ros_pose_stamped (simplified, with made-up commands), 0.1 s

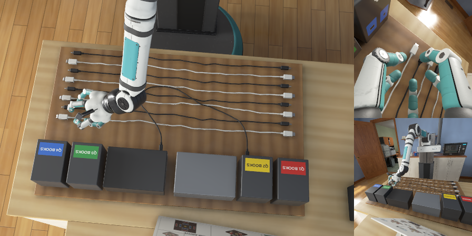R 640 -313 83, 0 -72 -69, -95 21 -22, 50, tips 0 -33 147, 32 -10 146, 20 27 146, -19 27 147, -32 -10 146. Base. Camera 1075 31 1412, -31 -2 -95, -7 100 0
pose: {position: {x: 0.6398, y: -0.3129, z: 0.0835}, orientation: {x: 0.541, y: -0.743, z: 0.317, w: 0.233}}
gripper: {position: 0.0504}
thumb: {thumb_x: 0.0000, thumb_y: -0.0328, thumb_z: 0.1469}
index: {index_x: 0.0318, index_y: -0.0102, index_z: 0.1465}
middle: {middle_x: 0.0199, middle_y: 0.0272, middle_z: 0.1463}
ring: {ring_x: -0.0193, ring_y: 0.0269, ring_z: 0.1466}
little: {little_x: -0.0315, little_y: -0.0101, little_z: 0.1464}
base: {forward: 0.0000, left: 0.0000, turn_left: 0.000}

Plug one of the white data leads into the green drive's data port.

pose: {position: {x: 0.6406, y: -0.3207, z: 0.0820}, orientation: {x: 0.541, y: -0.743, z: 0.317, w: 0.233}}
gripper: {position: 0.0506}
thumb: {thumb_x: 0.0000, thumb_y: -0.0331, thumb_z: 0.1469}
index: {index_x: 0.0328, index_y: -0.0104, index_z: 0.1468}
middle: {middle_x: 0.0201, middle_y: 0.0274, middle_z: 0.1464}
ring: {ring_x: -0.0194, ring_y: 0.0270, ring_z: 0.1466}
little: {little_x: -0.0322, little_y: -0.0100, little_z: 0.1467}
